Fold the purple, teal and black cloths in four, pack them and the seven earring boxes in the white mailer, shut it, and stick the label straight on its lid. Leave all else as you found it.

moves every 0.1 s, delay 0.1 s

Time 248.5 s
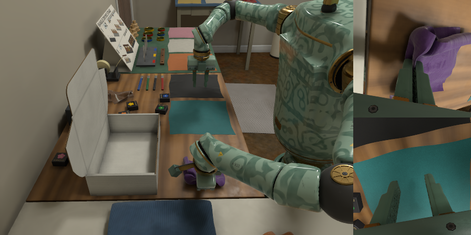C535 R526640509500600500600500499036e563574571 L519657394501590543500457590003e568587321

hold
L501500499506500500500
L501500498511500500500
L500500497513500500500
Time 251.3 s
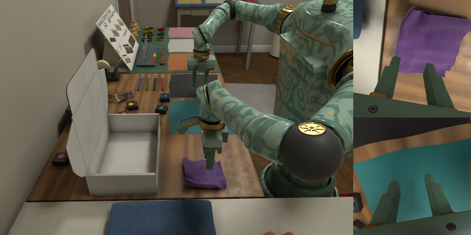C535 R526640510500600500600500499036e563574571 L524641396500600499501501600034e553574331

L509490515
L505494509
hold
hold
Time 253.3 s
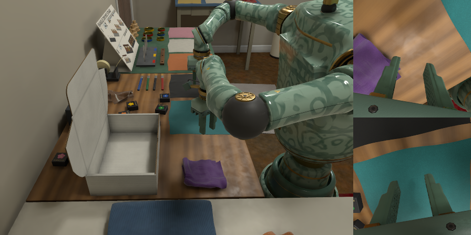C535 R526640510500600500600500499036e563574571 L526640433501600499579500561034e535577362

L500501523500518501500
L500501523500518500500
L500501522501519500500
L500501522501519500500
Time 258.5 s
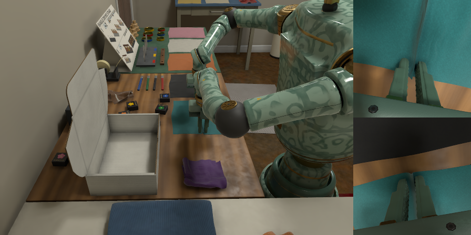C535 R526662513500600500600500499011e564584570 L525661459500600500600500500012e535598388

hold
hold
hold
R500503500500500500497 L501503499500500500497
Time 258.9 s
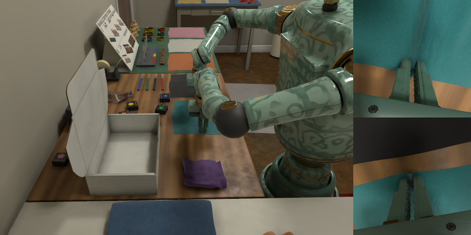C535 R526662513500600500600500499007e564584570 L525661459500600500600500499007e535598388

hold
R500503500500500500505 L501503500500500500505
hold
R501503501500500499495 L500503500499500500495
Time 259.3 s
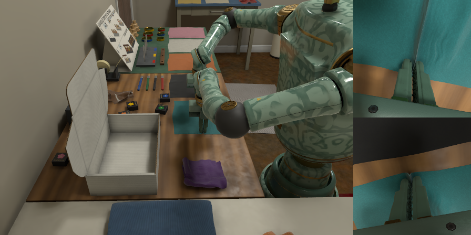C535 R526662513500600500600500499004e564584570 L526661459500600500600500500004e535598388

hold
R501503500500500500500
hold
hold
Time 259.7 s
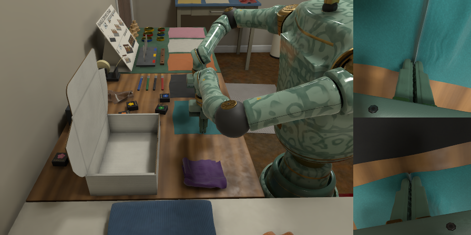C535 R526662513500600500600500499002e564584570 L526661459500600500600500499002e535598388

hold
hold
hold
R500494500 L500494499
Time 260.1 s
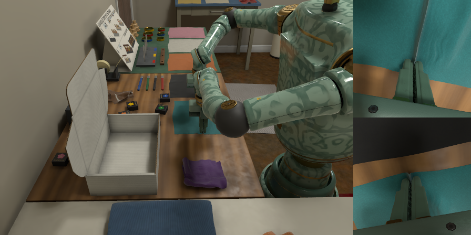C535 R526662513500600500600500499002e564584570 L526661459500600500600500499002e535598388

R500484500 L500484499
R500478500 L500477500
R501477500 L501477500
R501477500 L501477500
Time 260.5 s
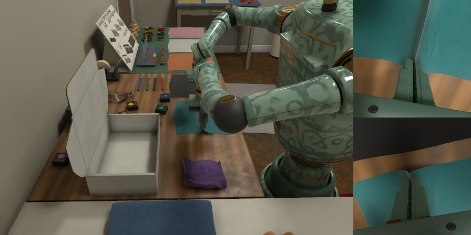C535 R526655513500600500600500499002e565582571 L525654459500600500600500499002e534594388

R501478500 L501478500
R501477500 L501477500
R501477500 L501477500
R501477500 L501477500
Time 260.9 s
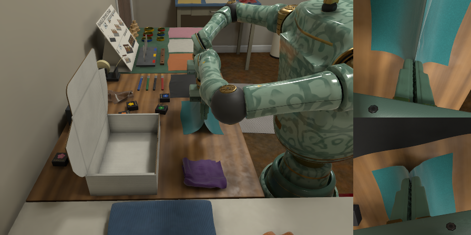C535 R526645513500600500600500499002e566577572 L526644459500600500600500499002e532587387

R502479499 L502478500500500499500
R505481499 L505480500e498489499
R508483500 L507483499
R509483500 L509484499
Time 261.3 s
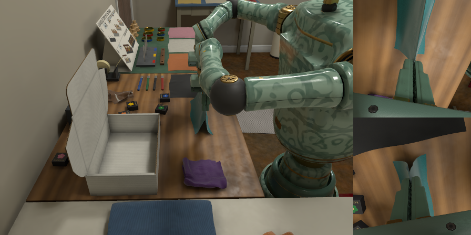C535 R528636513500600500600500499002e566573573 L527635459500600500600500499002e531580387

R510485500 L510485500
R511491500 L511491500
R512497500 L512497500
R513500500 L513500500
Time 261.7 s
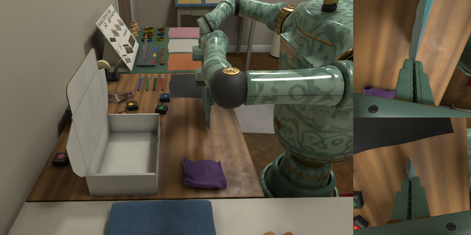C535 R532631513500600500600500499002e569571575 L532630459500600500600500499002e531575387

R513500500 L513500500
R508500499 L508500500
hold
hold
